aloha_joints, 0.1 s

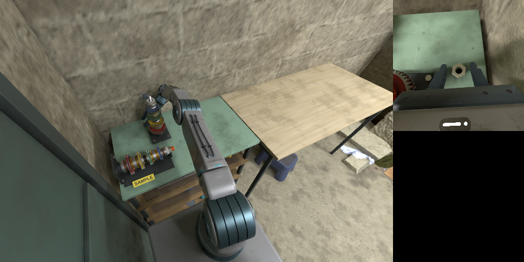R joints 9 80 15 37 31 74 70, 758 109 35, -5 71 -70, 100 6 -1, 47. Torso joints 517. Camera -5 118 745, 60 -28 -75, -42 -91 0
[0.151, 1.405, 0.268, 0.644, 0.538, 1.285, 1.217, 0.43, 0.517]

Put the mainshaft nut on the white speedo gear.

[0.144, 1.441, 0.267, 0.615, 0.538, 1.278, 1.211, 0.43, 0.517]
